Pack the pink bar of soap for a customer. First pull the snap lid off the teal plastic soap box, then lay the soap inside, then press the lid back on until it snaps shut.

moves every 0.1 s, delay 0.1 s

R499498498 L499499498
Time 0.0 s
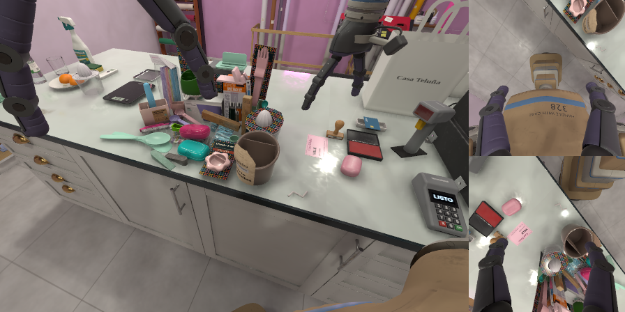C544 R555551354500600500410500456126t500426646i500574647e541478297 L476519290500600500590500544126t500575646i500426647e442477240

R499496498 L499496498
R500489498e501492502 L499490498e500493502
R500481498e501484502 L500482497e500484502
R500474498e502479502 L500475497e500480503
R499473498e504479502 L500473498e500482504
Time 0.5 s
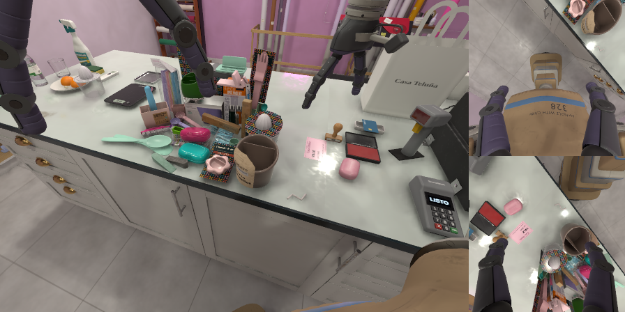C544 R554550354500600500410500456126t500426646i500574647e541479297 L476518290500600500590500544126t500575646i500426647e442478240

R499475499e503479502 L499475499e500482504
R500476499e503479502 L499476499e500480503
R500478498e501480503 L499479498e500481502
R499480498e499481503 L499481498e500480502
R499488498e496487504 L499489498e500484502
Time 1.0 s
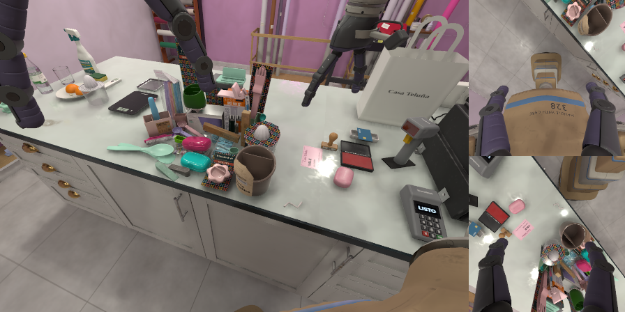C544 R554549355500600500410500456126t500426646i500574647e542479298 L476518290500600500590500544126t500575646i500426647e442478241

L499495498e500493502
Le500501503
hold
hold
hold
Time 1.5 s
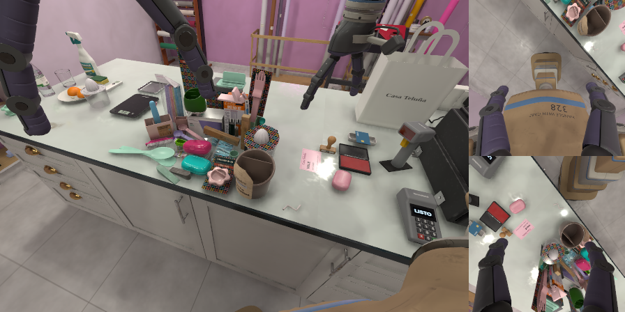C544 R554551355500600500410500456126t500426646i500574647e541479299 L475519290500600500590500544126t500575646i500426647e442477241

R500498498
R503500502502501500500
R509502508504504499500
R516504515506506498500e498510512
R523505522509508497500e496515518
R531505529512509495500e495519520
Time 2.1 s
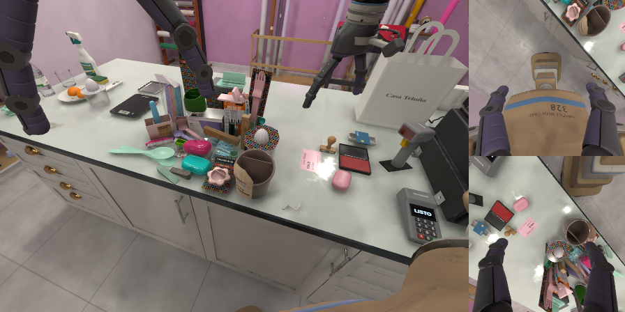C544 R559553360502600506408504462126t500426646i500574647e540482303 L475519290500600500590500544126t500575646i500426647e442477241

R539502534515509493500e495521522
R545498537517508490500e494525523
R548491539519506487500e492529523
R549484540521503483500e491534524
R544476540522499480500e490537523
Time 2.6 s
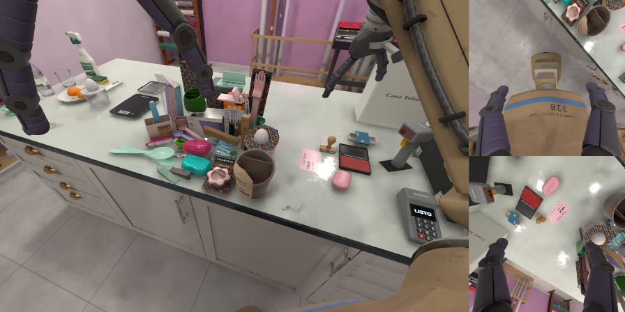C544 R579553378517594529405524478126t500426646i500574647e538492312 L475519290500600500590500544126t500575646i500426647e442477241

R535468540521494478500e490540521
R522463541519489475500e491544520
R504463539516485475500e491545516
R486468538513481475500e491546513
R470475536509477475500e493547511
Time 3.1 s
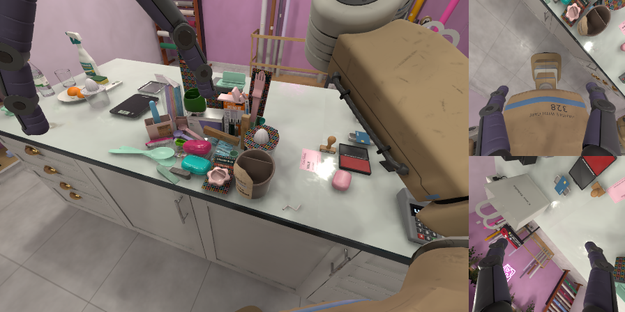C544 R594535403543563564429568481126t500426646i500574647e532516323 L475519290500600500590500544126t500575646i500426647e441477241

R456486532505475476500e494545509
R446497528501474478500e496544506
R442508522498475480500e495540503
R445517515496477484500e497535500
R450522509495480487500e499529499
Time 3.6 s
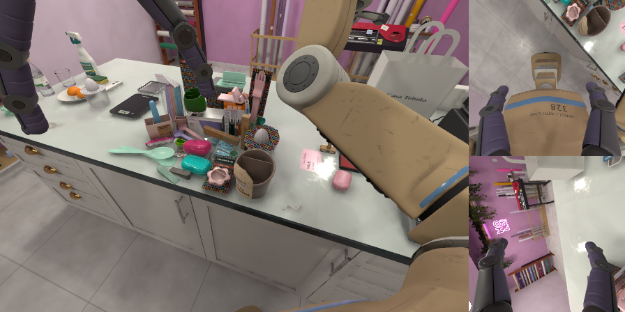C544 R572532418533547582469587463126t500426646i500574647e530533325 L476519290500600500590500544126t500575646i500426647e442477241

R457523505495483489500e499526498
R467520501495487492500e499519498
R479512499497491495500e500510499
R489506498498495498500e501506500
hold
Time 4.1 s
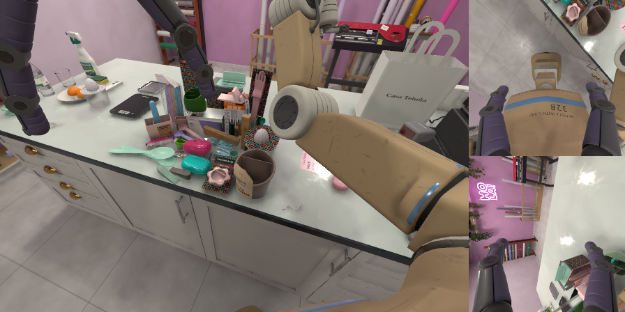C544 R552543421520550585496587450126t500426646i500574647e529545324 L476519290500600500590500544126t500575646i500426647e442477241

hold
hold
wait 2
R500497497
R500496496
R499496496
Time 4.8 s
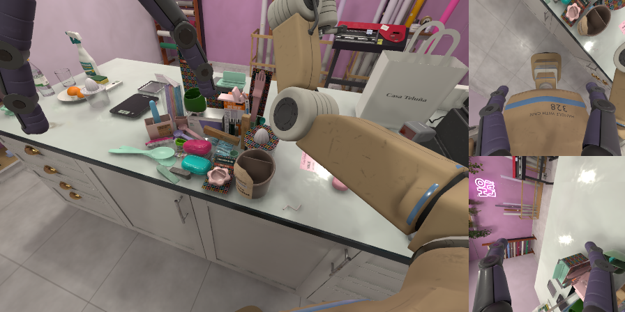C544 R552544421518550585497586450126t500426646i500574647e530545324 L476519290500600500590500544126t500575646i500426647e442477241

hold
hold
hold
R500497498
R501493500502499497500
R503486503506498492500
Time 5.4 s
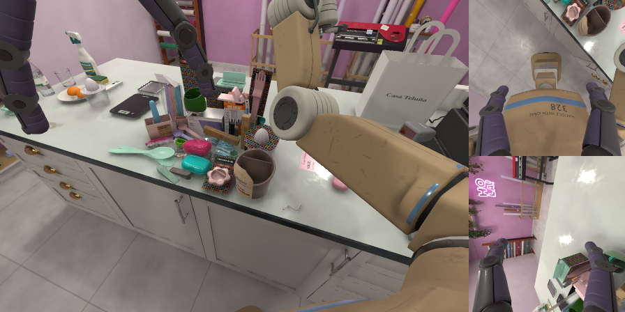C544 R552543421518550585497586450126t500426646i500574647e530545324 L476519290500600500590500544126t500575646i500426647e442477241

R502476508510496486500e506516500
R497467511513493479500e510520501
R485460511516489473500e512525500
R467458507518485467500e514531498
R444462502519480461500e517536495
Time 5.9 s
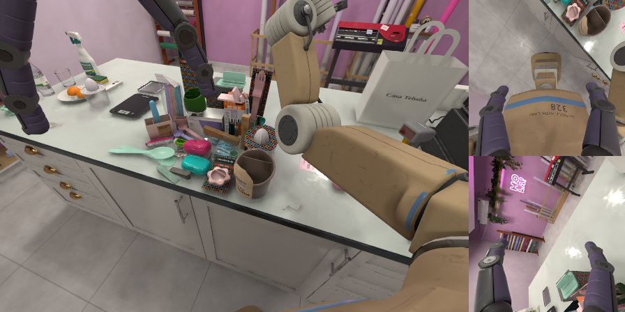C544 R546525427518519596540588475126t500426646i500574647e535555324 L476519290500600500590500544126t500575646i500426647e442477241

R419477493518475458500e519539493
R396500480515469456500e521541490
R381530465512465454500e523541487
R379559448508463454500e525538485
R384587432504461455500e526536484
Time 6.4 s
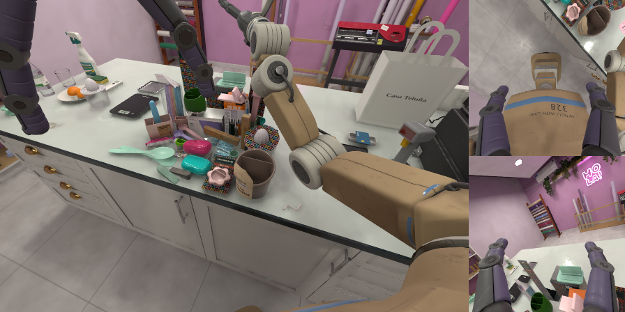C544 R499528418475497597589540524126t500425646i500574647e543571321 L476519290500600500590500544126t500575646i500426647e442477241

R403604420501462459500e525531483
R424613412498463462500e523527483
R448608411496467467500e520522484
R469595418495472472500e517517487
R484573433495478479500e512511490
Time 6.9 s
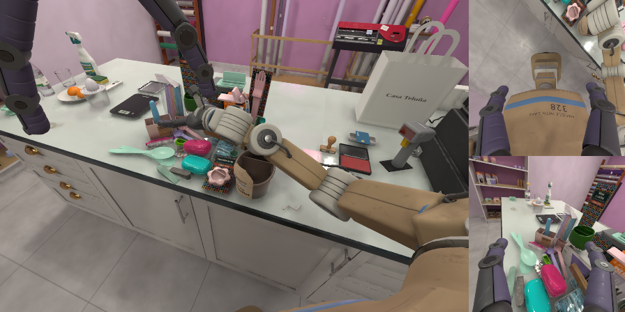C544 R458581376432530566565485574126t500425646i500574647e556587312 L476519290500600500590500544126t500575646i500426647e442477241

R493551452496484485500e508506493
R497526473498491492500e503502497
hold
hold
R500498499
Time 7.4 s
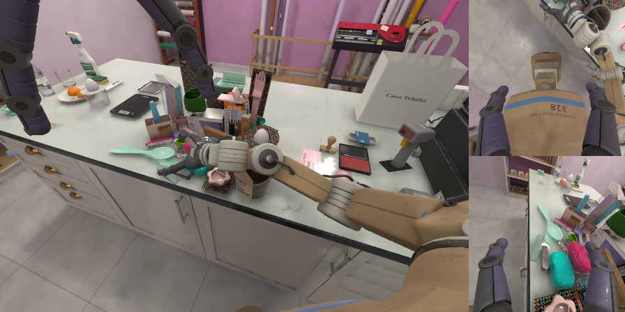C544 R456600359427545552547477585126t500425646i500574647e560590309 L476519290500600500590500544126t500575646i500426647e442478241

hold
hold
L501501498499500499500
L504504498498499496500
L507508498496498493500
L509511497493497490500
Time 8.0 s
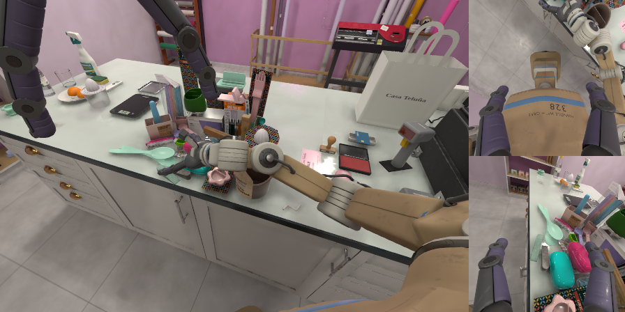C544 R456600359427545551547478586126t500425646i500574647e560590309 L477520290502600498590499544126t500575646i500426647e441478242

L513515497490496487500e487515519
L517516496488494485500e485519522
L520516496485493483500e484522523
L522515494482492481500e481526524
L524514493479490479500e479531526
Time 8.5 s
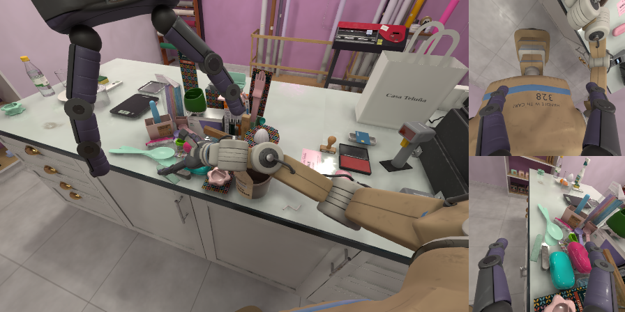C544 R456600359427545551547478586126t500425646i500574647e560590309 L485528289526595481584487553126t500575646i500426647e435485250

L524511493477489478500e478536527
L524506493473488476500e477542526
L522501495470487476500e477546524
L520496498467487476500e477551521
L516493501463487475500e478558518
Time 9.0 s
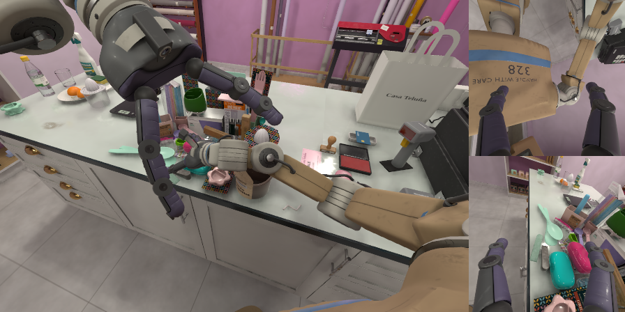C544 R456600359427545551547478586126t500425646i500574647e560590309 L501531286570554453562488578126t500575646i500426647e422508264

L509490507460486475500e480563514
L502488514458487475500
L495489520455488475500
L486492527454490476500
L478498533452491475500
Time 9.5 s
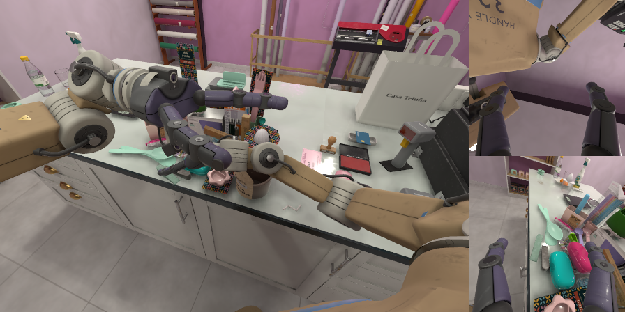C544 R456600359427546551547478586126t500425646i500574647e560590309 L504525293589488456546523586126t500575646i500426647e414534268

L470507536453492475500
L463518539452494474500
L457529540453495474500e502566471
L455539538455496473500
L453550533456496473500
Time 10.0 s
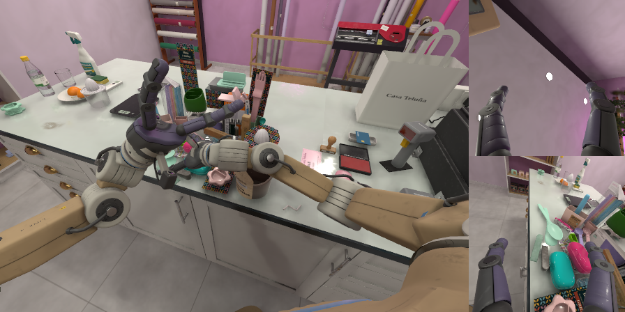C544 R456600359427546551547478586126t500425646i500574647e560590309 L487530314572431505557563553126t500575646i500426647e410570258

L452559526458496473500
L453566519461496473500
L455572512464496474500
R500499499 L458575504466495475500
L462575496469495476500
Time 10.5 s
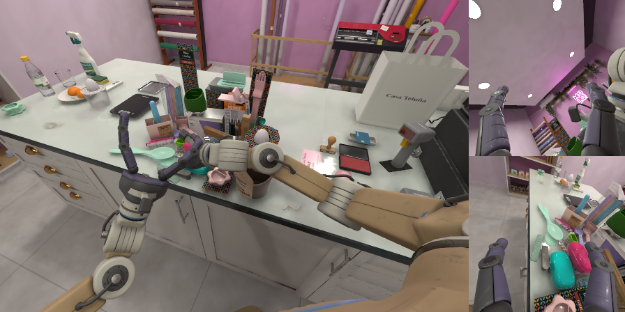C544 R456600359427546551547478586126t500425646i500574647e560590309 L458567330529433568587548510126t500575646i500426647e414599230

L466573489472493479500
L470570485474491483500
L473566481476490487500
L477560479479491489500
L481552478482492491500
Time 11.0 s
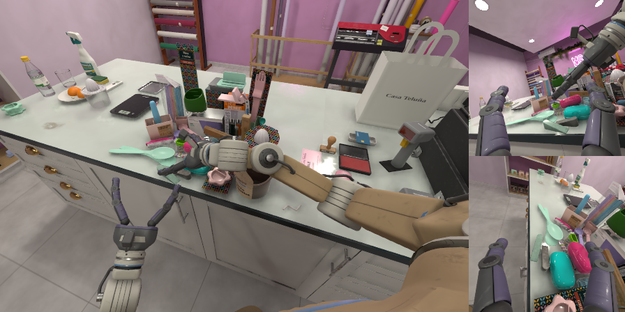C544 R456600359427546551547478586126t500425646i500574647e560590309 L442602325502464593597522506126t500575646i500426647e418606213

L484544478485493493500e509506474
L489534481488494494500
L493524485491496496500
L496515490494497497500
L498507494
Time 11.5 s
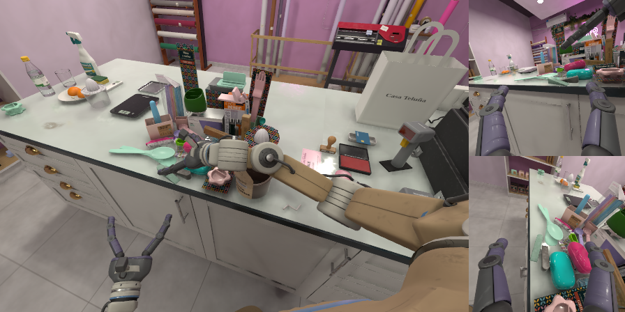C544 R456600359427545551547478586126t500425646i500574647e560590309 L434624315489488599599511513126t500575646i500426647e421608200

hold
L500499499
hold
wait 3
L501497499
hold
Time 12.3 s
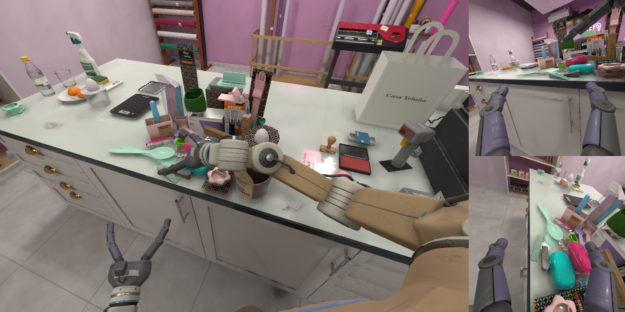C544 R456600359427546551547478586126t500425646i500574647e560590309 L434626314487491599598510514126t500575646i500426647e422608199

hold
hold
R507500503496500496500t500512500i500488500
R514502507492499493500
R521503512489499489500t500511499i500490499
R525504514487499487500t500507499i500490499
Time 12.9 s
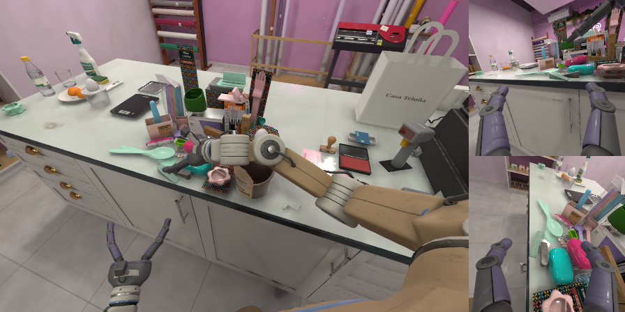C544 R459601361429552549545480587112t500435647i500564647e559589311 L434626314487491599598510514126t500575646i500426647e422608199

R527504515485499486500t500506500i500489500
R527505515484498485500t500505500i500490500
R526504515485498485500t500506500i500495500e488456527
R525504514485499486500t500507500i500497500e492453525
R523509512487499488500t500506501i500484500e491461518
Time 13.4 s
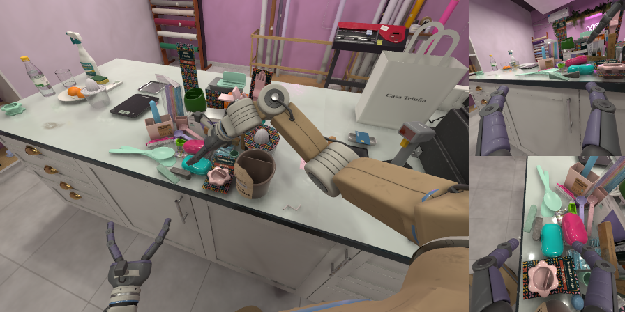C544 R472605368444577531539492592088t500445646i500550647e552573322 L434626314487491599598510514126t500575646i500426647e422608199

R518514510490499490500t500500501i500499500e489471511
R509519506495499494500t500499500i500498500
R501520502t500501499i500507500
R499514499500501499500i500504500
Rt500501500
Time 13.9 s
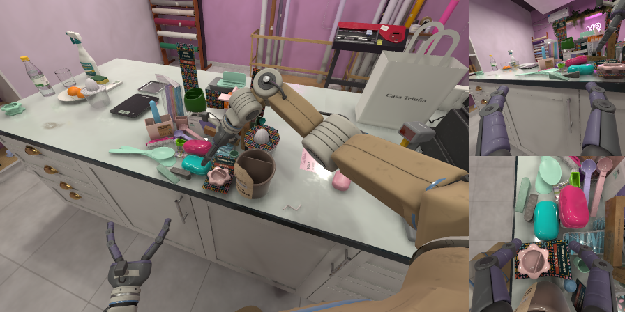C544 R479614373455587518537500593080t500449646i500546647e550563326 L434626314487491599598510514126t500575646i500426647e422608199

R500499498500500500500
hold
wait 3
R500499499
hold
hold
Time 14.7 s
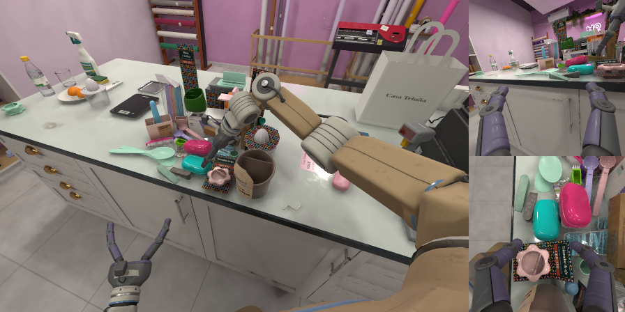C544 R479615373455588518538500593081t500450646i500549647e549564326 L434626314487491599598510514126t500575646i500426647e422608199

hold
R495508499
R490517500
R486523501
R486522502
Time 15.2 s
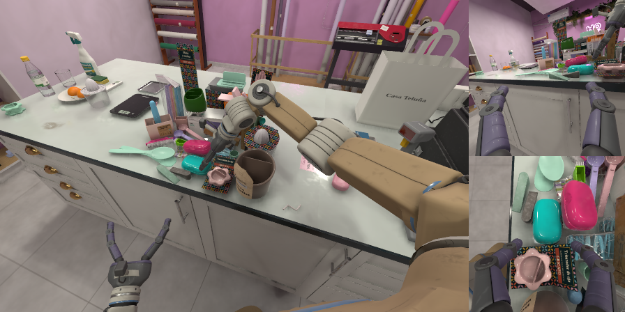C544 R475622374455588518538501593081t500450646i500549647e546564325 L434626314487491599598510514126t500575646i500426647e422608199

R487522502
R489520502
R491516502
R493511502
R497505500
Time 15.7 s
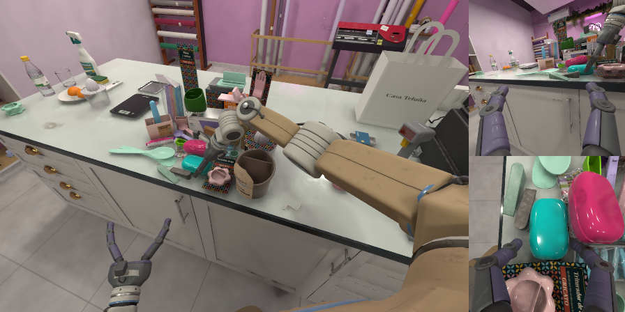C544 R470632375455588518538501593081t500450646i500549647e539564323 L434626314487491599598510514126t500575646i500426647e422608199

hold
hold
hold
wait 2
R502498498
hold
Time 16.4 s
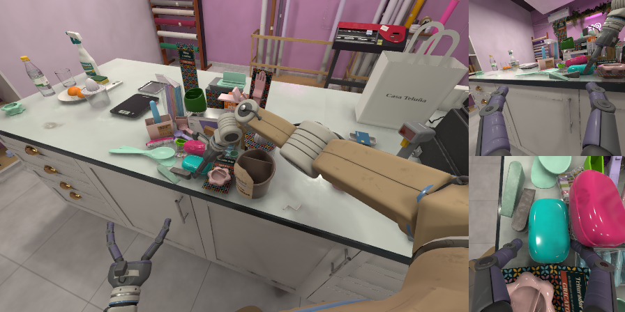C544 R469633376455588518538500593081t500450646i500549647e537563323 L434626314487491599598510514126t500575646i500426647e422608199

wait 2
R502498499t500505500i500495500
R502497500
hold
Rt500502500i500495500
Ri500495500
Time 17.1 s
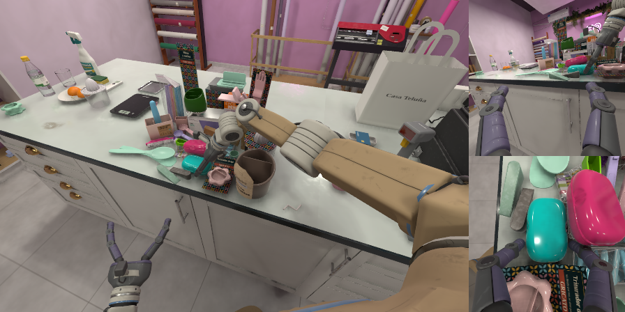C544 R470632377455588518538500593073t500455646i500544647e537563323 L434626314487491599598510514126t500575646i500426647e422608199

Rt500496500i500495500
Ri500495500
Ri500495500
Ri500495500
Ri500495500
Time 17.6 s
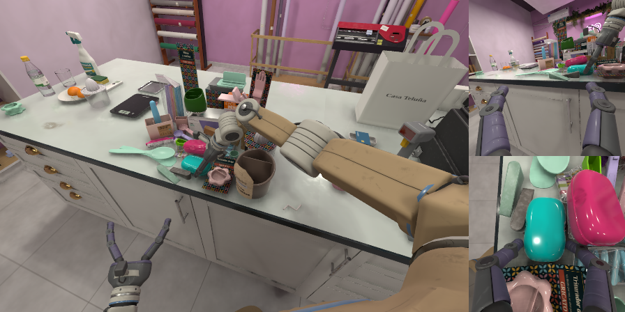C544 R470632377455588518538500593069t500452646i500537647e537563323 L434626314487491599598510514126t500575646i500426647e422608199

Ri500495500
Rt500502500i500499500
Rt500513499i500485496
Rt500524497i500470490
Rt500531494i500460484
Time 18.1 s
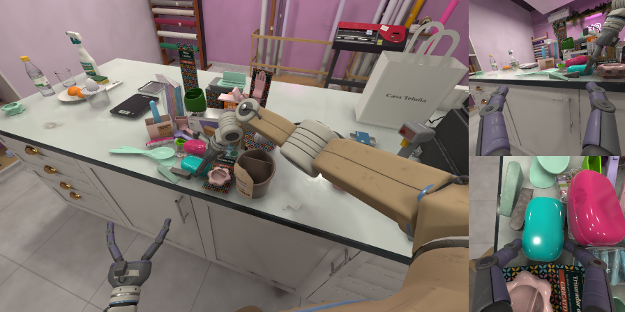C544 R470632377455588518538500593064t500453646i500534647e537563323 L434626314487491599598510514126t500575646i500426647e422608199

R502496498
R502488497t500531494i500459484
R503478495
R503470492500499500500
R503466489
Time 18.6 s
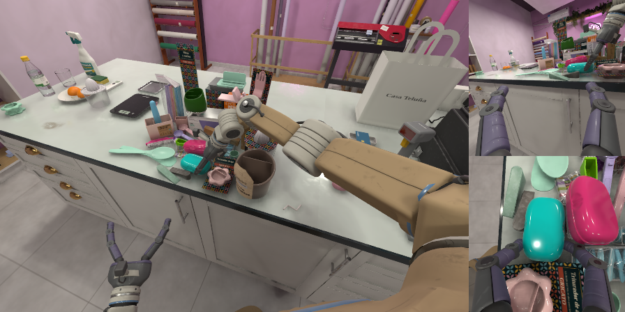C544 R470628376455587518538500593061t500455646i500533646e540563324 L434626314487491599598510514126t500575646i500426647e422608199

R502468489
R502474490
R501485494
R501494497
hold
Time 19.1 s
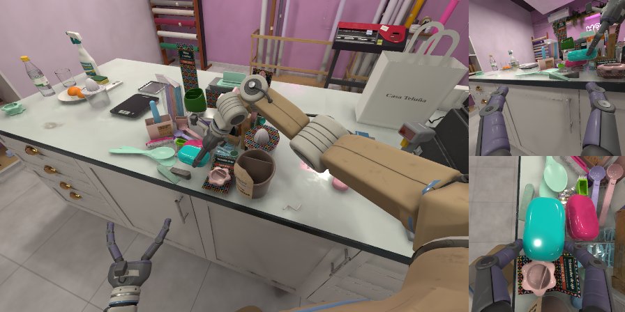C544 R471615372455587518537500593061t500455646i500533646e543562325 L434626314487491599598510514126t500575646i500426647e422608199

hold
R493499491500496501500 L500498498499500500500t500497501i500505502
R484500484500491502500 Lt500489504i500516505
R476502477500486503500 Lt500496501i500506502
R473502474501484504500 Lt500490503i500517504
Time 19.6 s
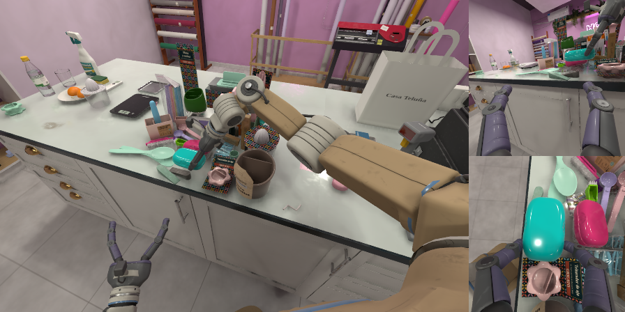C544 R466616368452587514529501596061t500455646i500533646e541562325 L434626313487492599598511514117t500568648i500435650e422608198

R470503470501483504500 Lt500501499i500499499
R468505467500483504500 Lt500493501i500511501
R467505464500484504500 Lt500507497i500488496
R470505465500486504500 L500499501t500507497i500488496
R474505468499488503500 L499498509
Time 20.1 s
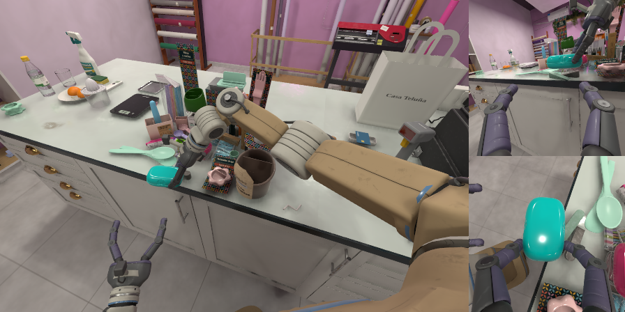C544 R450619352445583499499501600061t500455646i500533646e533562321 L434626314487492599598510514113t500567648i500437650e422608198

R477505471499490502500 L498497519t500503499
R481503476500492502500 L497496526
R486502480500493502500 L498496528
R494500488 L499496525
R499498495 L499497520
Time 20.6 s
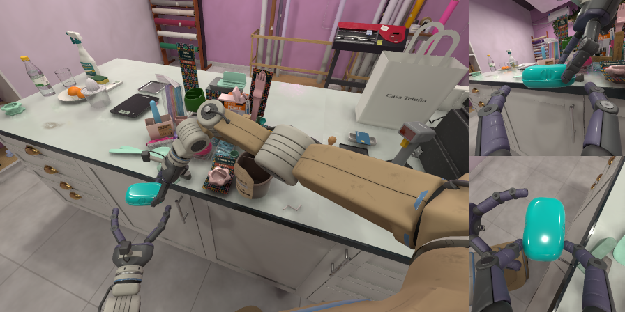C544 R439621339443581489483502599061t500455646i500533646e524561316 L433625325487492599598510514126t500572646i500429647e424608207

L499497511
hold
hold
hold
hold
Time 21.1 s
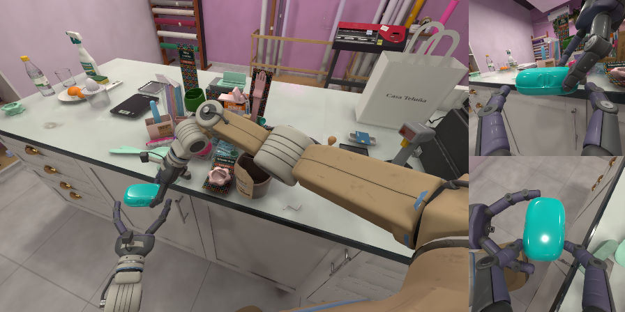C544 R439621339443581489483502599061t500455646i500533646e524561316 L432625329487492599599510514126t500572646i500429647e425607212

hold
R502499499
hold
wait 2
L500499510501501499500t500496501i500504501
L499499521501502499500t500492502i500511503
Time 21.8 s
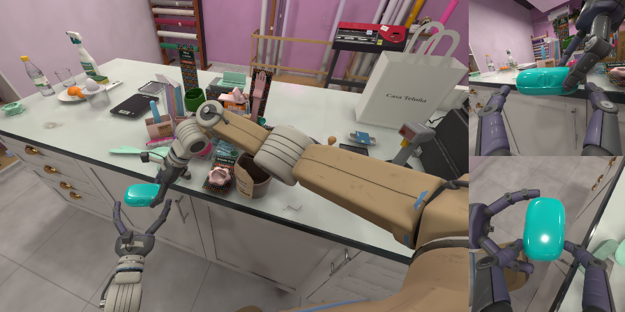C544 R439622339443581489483502599061t500455646i500533646e524561316 L432625329487492599599510514126t500572646i500429647e425607211

L499498523t500497501i500504501
L500497518t500502499i500498499
L500497510i500495498
hold
hold
